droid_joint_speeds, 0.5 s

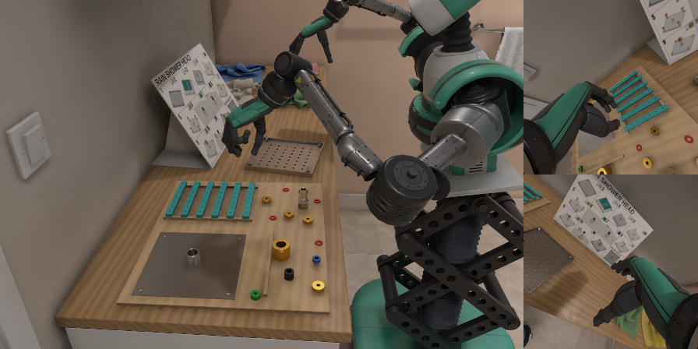R joints 75 99 -35 132 -88 80 -143, 399 -328 239, 0 0 -100, 100 0 0, 96, tips 15 -12 123, 21 106 124, 4 106 125, -13 107 122, -28 104 102. L joints 77 53 -48 114 56 -93 48, 541 200 175, 1 -1 -100, -100 -1 -1, 21, tips 15 -29 125, 24 -65 125, 6 -65 126, -10 -40 66, -22 -39 59. Torso joints 213. Base. Camera 398 1110 625, 10 -87 -49, -99 -10 -3

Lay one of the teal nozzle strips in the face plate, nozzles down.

[0.00, 0.00, 0.00, 0.00, 0.00, 0.00, 0.00, 0.00, 0.000, 0.000, 0.000, 0.000, 0.000, 0.000, 0.000, 0.000, 0.000, 0.000, 0.000, 0.000, 0.000, 0.000, 0.000, -0.23, -0.06, -0.16, 0.06, -0.33, 0.20, 0.17, 0.78, 0.000, 0.000, 0.000, 0.000, 0.000, 0.000, 0.000, 0.000, 0.000, 0.000, 0.000, 0.000, 0.000, 0.000, 0.000, 0.000, 0.000, 0.000, 0.000]
